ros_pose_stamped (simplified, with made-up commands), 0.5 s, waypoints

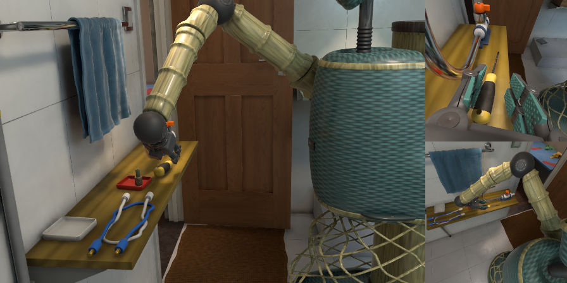R 654 -17 68, -13 -82 -56, -93 29 -21, 45. Base. Camera 573 1246 457, -5 -96 -27, -100 6 -4
pose: {position: {x: 0.6537, y: -0.0166, z: 0.0682}, orientation: {x: 0.486, y: -0.739, z: 0.347, w: 0.312}}
gripper: {position: 0.0449}
base: {forward: 0.0000, left: 0.0000, turn_left: 0.000}

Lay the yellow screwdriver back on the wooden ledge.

pose: {position: {x: 0.5805, y: -0.0013, z: 0.1159}, orientation: {x: 0.485, y: -0.740, z: 0.346, w: 0.313}}
gripper: {position: 0.0799}
